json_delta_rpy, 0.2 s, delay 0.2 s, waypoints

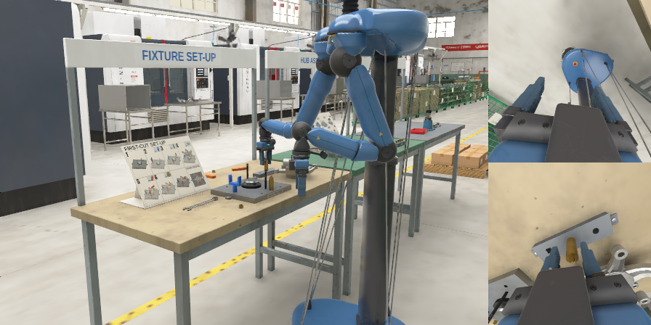R 367 -627 922, -1 1 -100, -77 -64 0, 42. L 235 226 991, 0 0 -100, 0 -100 0, 94. Base. Camera 373 1863 1432, 5 -98 -20, -100 -5 -1

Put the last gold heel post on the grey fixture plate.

{"right": {"position": {"x": -0.4, "y": 0.8, "z": -11.8}, "rotation": {"roll": -0.3, "pitch": -0.1, "yaw": 0.0}}, "left": {"position": {"x": 0.5, "y": 0.5, "z": -0.3}}}
